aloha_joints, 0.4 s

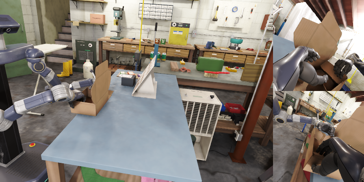R joints 19 72 -53 62 107 -83 -48, 529 13 62, -17 36 -92, 5 93 35, 39, tips 15 19 124, 21 73 125, 4 73 125, -12 74 121, -27 76 109. L joints 56 41 -41 76 118 -69 -8, 547 223 93, 1 -99 -13, -92 5 -39, 59, tips 20 -12 125, 21 -86 125, 4 -86 125, -12 -88 121, -22 -92 108. Torso joints 396. Base. Camera 1120 -826 575, -23 90 -38, 96 27 7
[0.986, 0.713, -0.717, 1.320, 2.067, -1.209, -0.143, 0.61, 0.020, -0.012, 0.125, 0.021, -0.086, 0.125, 0.004, -0.086, 0.125, -0.012, -0.088, 0.121, -0.022, -0.092, 0.108, 0.336, 1.255, -0.926, 1.084, 1.864, -1.447, -0.839, 0.41, 0.015, 0.019, 0.124, 0.021, 0.073, 0.125, 0.004, 0.073, 0.125, -0.012, 0.074, 0.121, -0.027, 0.076, 0.109, 0.396, 0.000, 0.000, 0.000]

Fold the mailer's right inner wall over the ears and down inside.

[0.984, 0.706, -0.723, 1.310, 2.060, -1.212, -0.139, 0.65, 0.015, -0.009, 0.124, 0.021, -0.085, 0.125, 0.004, -0.086, 0.125, -0.012, -0.086, 0.122, -0.027, -0.089, 0.109, 0.191, 1.388, -1.002, 0.869, 1.835, -1.601, -0.755, 0.39, 0.016, 0.021, 0.123, 0.021, 0.073, 0.125, 0.004, 0.072, 0.125, -0.012, 0.074, 0.121, -0.027, 0.076, 0.109, 0.396, 0.000, 0.000, 0.000]
